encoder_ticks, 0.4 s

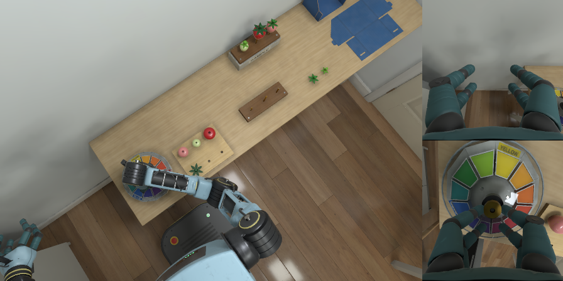R joints 24 3 -39 98 19 -115 116, 418 -39 74, 0 0 -100, 31 -95 0, 24, tips 19 -20 131, 19 20 131, -19 19 131, -19 -19 131. L joints 13 12 21 143 24 -104 87, 470 330 323, 82 0 -58, 0 -100 0, 58, tips 19 37 131, 19 -37 131, -19 -37 131, -19 37 131. Torso joints 743. Base. Camera 226 -184 1213, 15 -12 -98, -59 -81 1
2325,2078,1608,3167,2263,738,3363,24,19,-20,131,19,20,131,-19,19,131,-19,-19,131,2192,2183,2291,3678,2317,866,3038,58,19,37,131,19,-37,131,-19,-37,131,-19,37,131,743,0,0,2048

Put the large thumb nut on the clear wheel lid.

2327,2059,1605,3157,2249,735,3695,9,18,-13,129,19,13,129,-19,19,131,-19,-20,131,2193,2183,2291,3680,2317,863,3039,58,19,37,131,19,-37,131,-19,-38,130,-19,38,130,742,0,0,2048
